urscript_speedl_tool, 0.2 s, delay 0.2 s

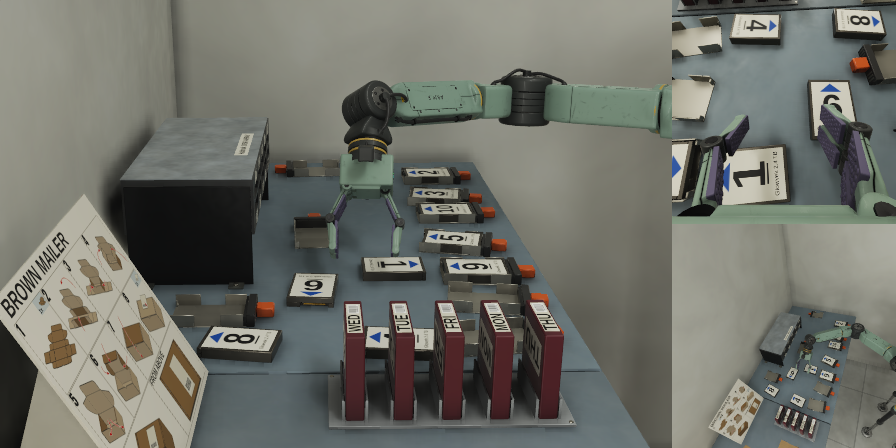R 43 485 1331, -4 76 -64, -100 0 7, 81. Base. Camera 549, 0 32 95, 100 0 0

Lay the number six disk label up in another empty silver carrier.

speedl(in_tool([0.000, 0.000, 0.000, 0.00, 0.00, 0.00]), a=5)
rq_move(82)
set_base([0.077, 0.072, 0.00])
